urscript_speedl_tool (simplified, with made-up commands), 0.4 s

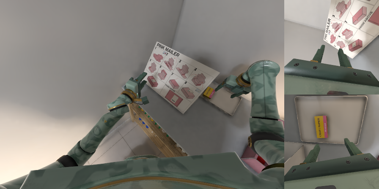R 503 462 346, 6 98 18, 85 5 -53, 80. L 11 353 357, 51 5 86, 1 100 -6, 44. Base. Camera 1356, 0 81 58, 100 0 0

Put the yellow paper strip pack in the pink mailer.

right: speedl(in_tool([0.108, -0.101, 0.119, -0.15, -0.28, 0.39]), a=5)
right: rq_move(69)
left: speedl(in_tool([0.000, 0.000, 0.000, 0.00, 0.00, 0.00]), a=5)
left: rq_move(153)
set_base([0.000, 0.000, 0.000])
